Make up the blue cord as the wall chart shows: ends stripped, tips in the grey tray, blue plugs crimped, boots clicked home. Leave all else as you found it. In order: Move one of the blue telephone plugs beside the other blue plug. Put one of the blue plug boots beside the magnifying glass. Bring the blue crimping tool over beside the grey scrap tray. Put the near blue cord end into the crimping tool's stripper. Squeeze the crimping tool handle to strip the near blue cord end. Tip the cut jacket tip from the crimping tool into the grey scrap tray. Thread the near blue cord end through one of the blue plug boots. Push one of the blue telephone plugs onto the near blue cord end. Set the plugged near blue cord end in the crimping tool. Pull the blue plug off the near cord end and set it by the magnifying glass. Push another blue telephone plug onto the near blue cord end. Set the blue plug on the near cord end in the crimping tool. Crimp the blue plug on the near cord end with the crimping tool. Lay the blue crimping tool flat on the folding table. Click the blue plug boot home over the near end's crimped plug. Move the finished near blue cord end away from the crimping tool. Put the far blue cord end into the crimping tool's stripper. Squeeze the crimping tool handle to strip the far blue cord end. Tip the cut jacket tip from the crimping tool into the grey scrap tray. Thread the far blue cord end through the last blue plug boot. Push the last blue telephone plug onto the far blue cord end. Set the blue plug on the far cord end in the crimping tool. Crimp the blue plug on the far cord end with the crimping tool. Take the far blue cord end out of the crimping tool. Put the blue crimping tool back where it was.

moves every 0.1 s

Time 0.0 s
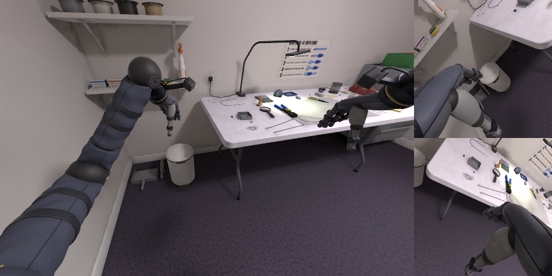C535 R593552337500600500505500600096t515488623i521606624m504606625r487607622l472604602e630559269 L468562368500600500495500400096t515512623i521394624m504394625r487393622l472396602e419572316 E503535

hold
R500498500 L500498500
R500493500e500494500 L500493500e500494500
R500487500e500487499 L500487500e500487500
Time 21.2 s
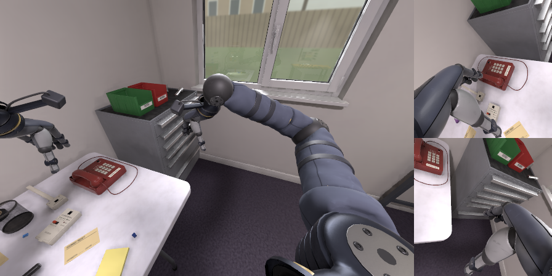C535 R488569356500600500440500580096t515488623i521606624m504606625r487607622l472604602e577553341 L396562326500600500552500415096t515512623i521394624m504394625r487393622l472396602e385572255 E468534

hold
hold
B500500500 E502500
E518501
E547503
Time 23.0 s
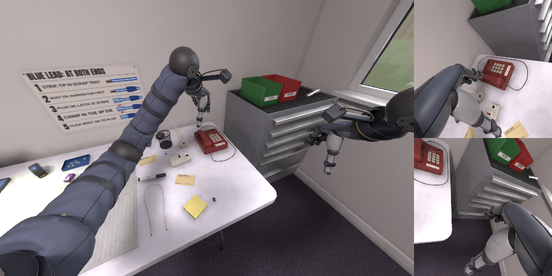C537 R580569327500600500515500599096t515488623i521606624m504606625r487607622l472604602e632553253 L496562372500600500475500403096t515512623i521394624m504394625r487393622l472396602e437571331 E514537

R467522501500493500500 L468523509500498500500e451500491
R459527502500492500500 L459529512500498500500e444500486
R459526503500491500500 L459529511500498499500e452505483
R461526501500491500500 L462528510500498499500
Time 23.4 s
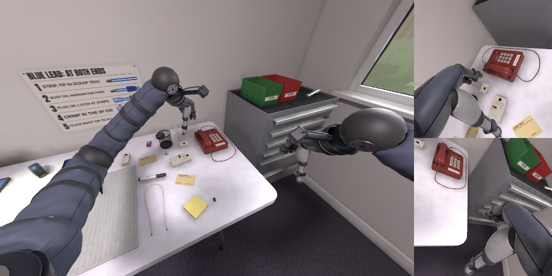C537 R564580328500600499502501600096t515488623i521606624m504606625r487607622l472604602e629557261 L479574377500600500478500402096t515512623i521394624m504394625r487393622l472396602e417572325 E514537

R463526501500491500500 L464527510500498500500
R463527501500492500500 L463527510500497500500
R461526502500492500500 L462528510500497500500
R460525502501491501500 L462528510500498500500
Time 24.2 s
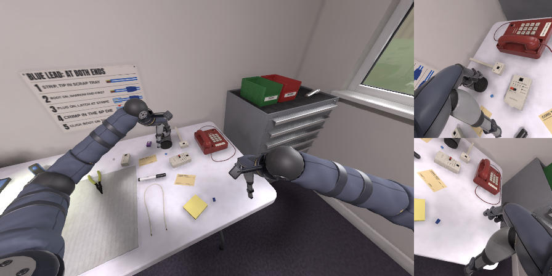C537 R530604330500600500477500597096t515488623i521606624m504606625r487607622l472604602e613569280 L446599386500600500485500401096t515512623i521394624m504394625r487393622l472396602e394582308 E514537

R468527501500494500500e481517514 L462528510500498500500
R470527501501494501500e480516512 L463527510500497501500
R473526501501495501500 L466525510
R484517500500497500500 L479516506
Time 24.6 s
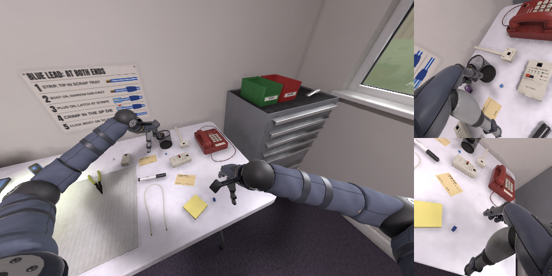C537 R518615330500600500469500595096t515488623i521606624m504606625r487607622l472604602e605576285 L431610391500600499488499401096t515512623i521394624m504394625r487393622l472396602e388583301 E514537

R495505500
L500500499
hold
L500500500500499500500
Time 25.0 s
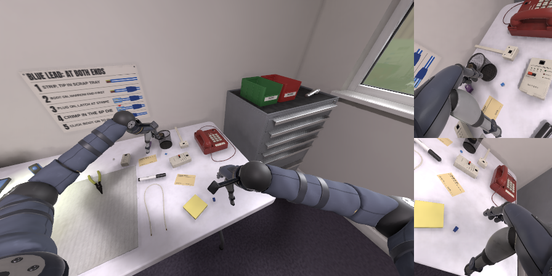C537 R518616330500600500469500595096t515488623i521606624m504606625r487607622l472604602e603577286 L430610391500600500488500401096t515512623i521394624m504394625r487393622l472396602e387583300 E514537

hold
Lm500501500
Li498500500m500515500r500508501l500501501
Li496500500m500547485r500538496l502520507
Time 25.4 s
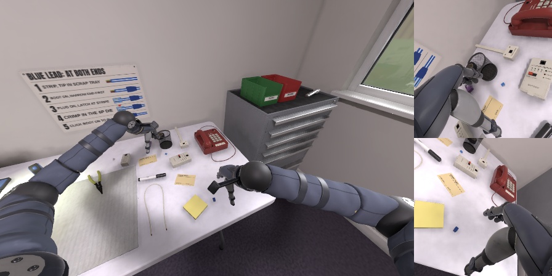C537 R518615330500600500469500595096t515488623i521606624m504606625r487607622l472604602e603577286 L430611391500600500489500401096t515512623i520394624m504405625r487400622l472397603e387583300 E514537

Li495500500m501554465r502562471l505552498
Lm502539454r502551451l507561471
Li498500500m502516466r503523453l505538452
Lm501504484l502511465
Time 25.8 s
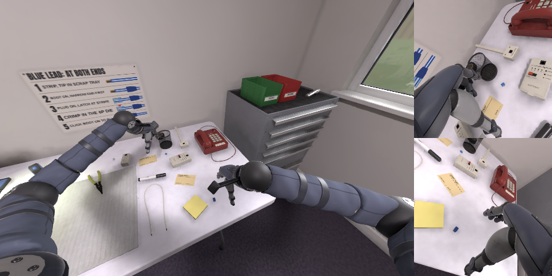C537 R518615330500600500469500595096t515488623i521606624m504606625r487607622l472604602e603577286 L430611391500600500489500401072t515512623i515395624m506456577r490460571l479462568e387583300 E514537

Ll500499484
Lr500500498
Rm500499500 Lr500500499
Ri498500500m500485500r500492501l500498501 Ll500500499
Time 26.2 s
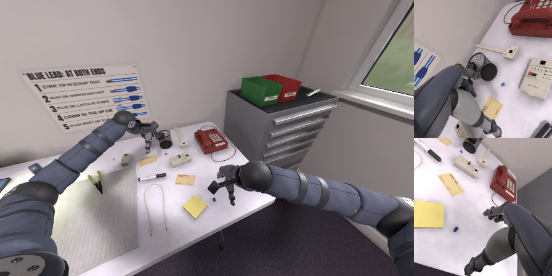C537 R518615330500600500469500595096t515488623i521606624m504605625r487606622l472604602e603577286 L430611391500600500489500401072t515512623i515394624m506456574r490460567l479461560e387583300 E514537

Ri496500500m500453485r500462496l502480507
Ri495500500m501446465r502438471l505449498
Rm502461454r502449450l507439471
Ri498500500m502484466r503477453l505462452
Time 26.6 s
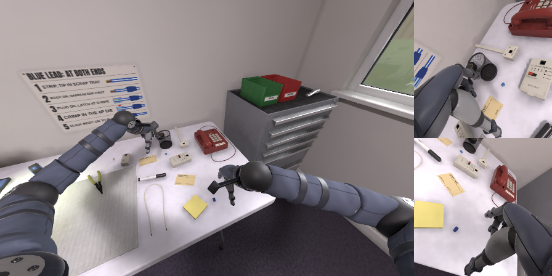C537 R518615330500600500469500595072t515488623i516604624m505546583r490541581l478541587e603577286 L430611391500600500489500401072t515512623i515394624m506456574r490460566l478461560e387583300 E514537

Rl502488465
Rl500501484
Rm500500499r500500498
R499502500500496500500t500508502i500492502r500500499l500501497 L501500501t500492502i500508502
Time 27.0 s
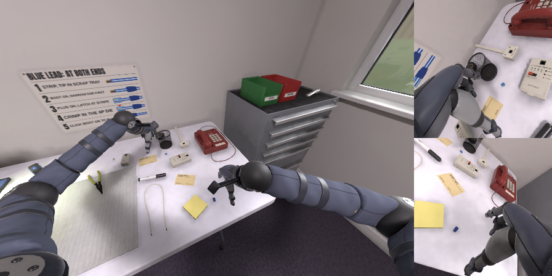C537 R518616330500600500468500595071t515488623i515605624m506543574r490540567l479539561e603577286 L430611391500600500489500401072t515512623i515395624m506456574r490460566l478461560e387583300 E514537

R498506501500490500500t500512502i500489502 L501501503t500488502i500511502
R497508503500486500500t500512501i500487501 L502502504t500489501i500513501
R497508503500485501500t500510498i500489494 L502502505t500491498i500511494
R497509503500485501500t500509492i500490489 L502502505t500491493i500510489
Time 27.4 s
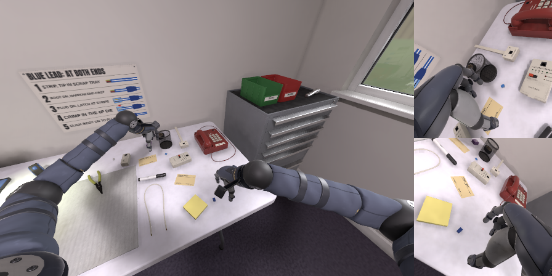C537 R516619331500600500449500586045t515504624i515587622m506543574r490540566l478539560e605578284 L431611393500600500489500401047t515497624i515413622m506456574r490460566l478461560e388583301 E514537

R496509502500484500500t500511486i501489483 L501502505t500489487i501511483
R496508502500484500500t500510485i501490488 L501502505t500489485i501510488
R496508502500485500500t501511489i501490494 L502502505t501489489i501510494
R497509503500485500500t501512495i501490499 L502502504t501488494i501510499
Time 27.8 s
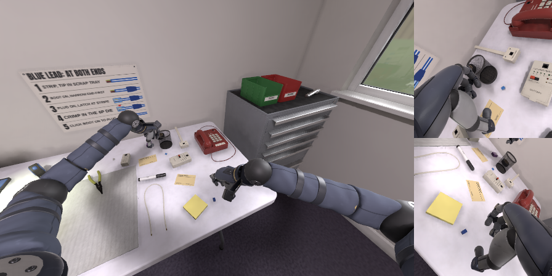C537 R514623332501600500430501572024t516518607i517573608m506543574r490540566l478539560e606578284 L432612395500600500489500401025t516482608i517427608m506456574r490460566l478461560e390584303 E514537

R496509503500485501500t501510498i500495500 L502502504i500505500
R496508502500485501500t501508500i501495500e499497502 L502505506501500500500t501491499i501505500
R496508502501484500500t500497500i501497499r500500499 L503510508502499500500t500500499i500502499
R496508503501484500500t500503498i502491496m500500497r500500497l501500498 L504514510503497500500t500497498i501509496m500500498r500500498l501500498
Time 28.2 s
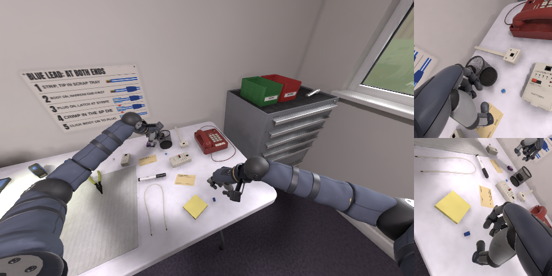C537 R513627333500600501415500553015t517525607i518566607m506543574r490540566l478539559e605577285 L433616398500600502490502400015t517474606i517433607m506456574r490460566l478461560e392586304 E514537

R496509502500485500500t500500499i500498500m500501500r499500500l501500500 L505515510503497500500t501500500i500503500m500501500r499500500l501500500
R497509502499485500500t500503500m500500501r500500501l500500501 L504515510503497500500t501498501m500500501
R497509502500485501500t500502500i499499501m500500501r500500501l500500501 L504514510503497500500t500499500i500501501m500500501r500500501
R496509502500484501500t501509497i501491496m500500497r500501498l500500498 L504514510503498499500t500491497i501509496m500500498r500500498l500500498
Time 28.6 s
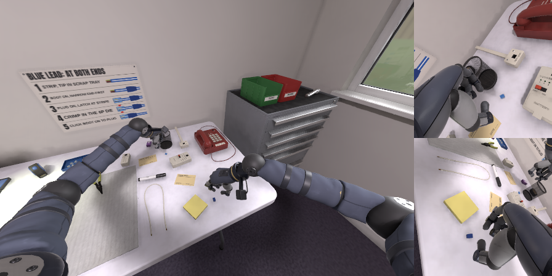C537 R511631334500600500405500532009t517529606i518563607m506544574r490540566l479539559e602578286 L435622403500600506495506400010t517471606i518437607m506457574r490460566l479461560e396589305 E514537

R496509503500484500500t501501500i500501500m500500501r500500501l501500500 L504515509503498499500t500499500i500499500m500499500r501500500l500500499
R496508503500485500500m500500501r500500501l500500501 L503515508503498500500m500500501l500500501
R496508502500485500500t500496502 L502515506r500500501l500500501
R497508502500484500500 L500515505
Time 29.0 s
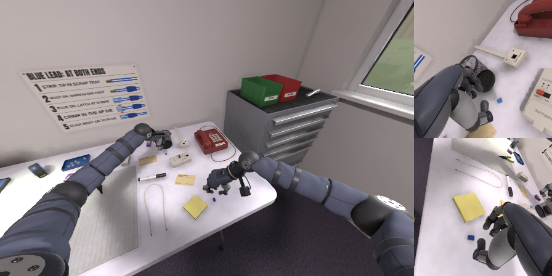C537 R509634335500600500400500509009t518529606i518565607m506544574r490540566l478539560e597581289 L435629406500600509497509400010t518471606i518436607m506457575r490460566l479461560e399592306 E514537

R497509502500484500500 L500515504
R496509503500485500500 L500515504
R496509503500485500500 L499515503
R497506502500488500500 L499511502
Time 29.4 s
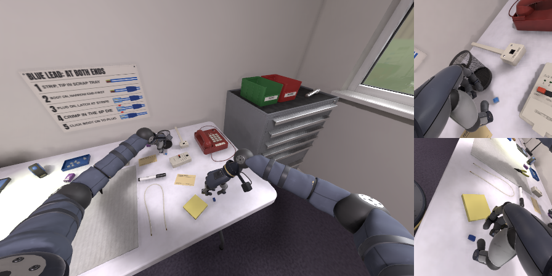C537 R508638337499600499401499486010t518529606i518565607m506544574r490540566l478539560e591583291 L435635408500600509496509400010t518471606i518435607m506457575r490460566l479461560e401594306 E514537

L500505501
R500500500
Re501496501
hold
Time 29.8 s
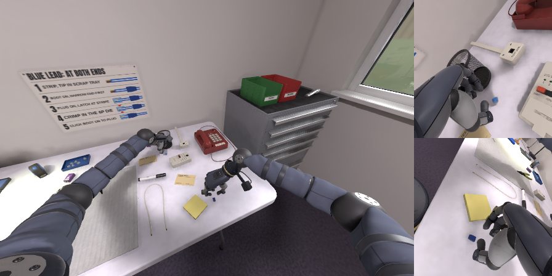C537 R507639337500600500401500484010t518529606i518565607m506544574r490540566l478539560e589583292 L435636408500600509496509400010t518471606i518435607m506457575r490460566l479461560e401595306 E514537

hold
hold
L500508502500501500500
L499517504500503500500
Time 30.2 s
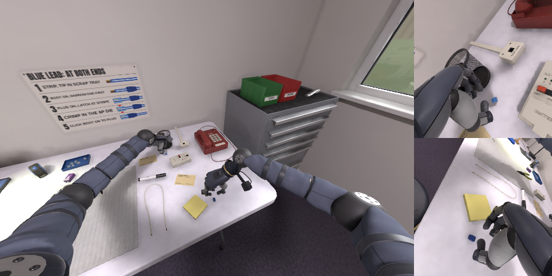C537 R507639337500600500401500484010t518529606i518565607m506544574r490540566l478539560e589583292 L435638409500600509495509400010t518471606i518435607m506457575r490460566l479461560e401595306 E514537

L499521505500504500500
L499520505500504500500
L500515503
L500510501
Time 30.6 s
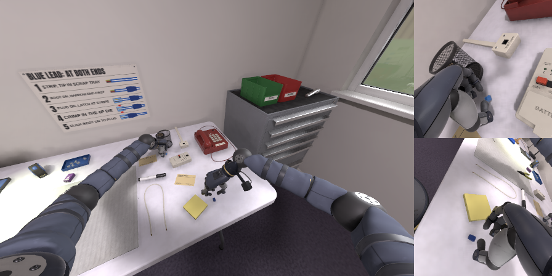C537 R507639337500600500401500484010t518529606i518565607m506544574r490540566l478539560e589583292 L435646410501600508491508401010t518471606i518435607m506457575r490460566l479461560e404597307 E514537

L500509500
L500508500
L500505500
hold
hold
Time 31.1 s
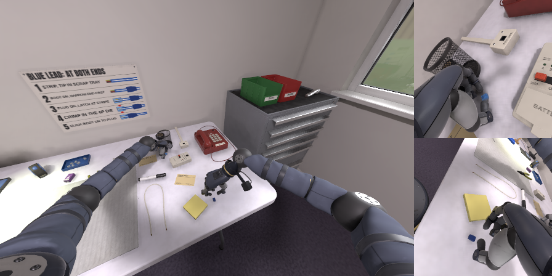C537 R507639337500600500401500484010t518529606i518565607m506544574r490540566l478539560e589583292 L435649410501600509491509401010t518471606i518435607m506457575r490460566l479461560e405598307 E514537

Lt500500501
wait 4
L500500500
hold
hold
Lt500495500i500505500
hold
Li500505500
